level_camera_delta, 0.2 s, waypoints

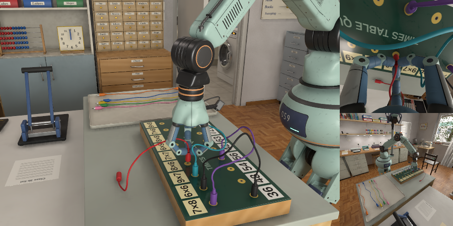R 47 363 643, -1 100 0, 1 0 -100, 8, tips 0 -12 132, 10 6 132, -11 6 132. Base. Camera 436, 0 37 93, 100 0 0

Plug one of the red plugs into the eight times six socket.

R500503500500500500492t500511493i485491488m515491488
